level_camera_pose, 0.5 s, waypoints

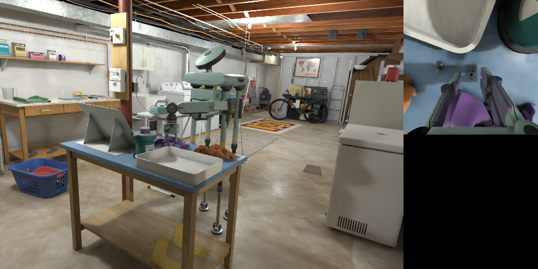R -168 441 1526, 0 100 0, -98 0 22, 41. Base. Camera 478, 1 22 97, 100 -5 0
R458610631500600500402500522041 B500500500

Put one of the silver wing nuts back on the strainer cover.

R458614632500600500402500521041
